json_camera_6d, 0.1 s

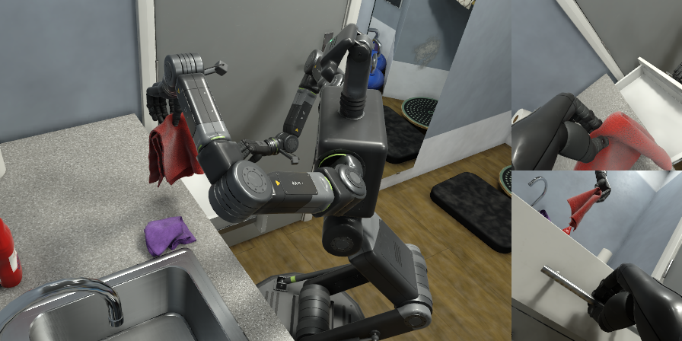R -70 -13 1778, -75 66 -1, -41 -47 -78, 0, tips 15 39 123, 20 47 123, 4 45 121, -12 46 121, -28 53 110. L -210 -131 1289, -9 76 64, 51 59 -63, 3, tips 18 -33 124, 22 -52 126, 4 -51 127, -13 -47 122, -28 -49 110. Base. Camera 1920, 9 -77 -64
{"right": {"position": [-0.070, -0.013, 1.778], "rotation": [0.521, 0.583, -0.624, -0.408, -0.473, -0.781], "gripper": 0.000, "thumb": [0.015, 0.039, 0.123], "index": [0.020, 0.047, 0.123], "middle": [0.004, 0.045, 0.121], "ring": [-0.012, 0.046, 0.121], "little": [-0.028, 0.053, 0.110]}, "left": {"position": [-0.210, -0.131, 1.289], "rotation": [0.857, -0.267, 0.441, 0.508, 0.587, -0.631], "gripper": 0.003, "thumb": [0.018, -0.033, 0.124], "index": [0.022, -0.052, 0.126], "middle": [0.004, -0.051, 0.127], "ring": [-0.013, -0.047, 0.122], "little": [-0.028, -0.049, 0.110]}, "base": [0.000, 0.000, 0.000]}

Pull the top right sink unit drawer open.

{"right": {"position": [-0.064, -0.021, 1.778], "rotation": [0.520, 0.578, -0.629, -0.411, -0.476, -0.777], "gripper": 0.000, "thumb": [0.021, 0.078, 0.100], "index": [0.019, 0.030, 0.113], "middle": [0.005, 0.043, 0.119], "ring": [-0.012, 0.046, 0.121], "little": [-0.027, 0.050, 0.109]}, "left": {"position": [-0.210, -0.131, 1.289], "rotation": [0.857, -0.267, 0.441, 0.508, 0.587, -0.630], "gripper": 0.000, "thumb": [0.022, -0.079, 0.099], "index": [0.018, -0.023, 0.111], "middle": [0.005, -0.034, 0.117], "ring": [-0.013, -0.048, 0.121], "little": [-0.028, -0.049, 0.110]}, "base": [0.000, 0.000, 0.000]}
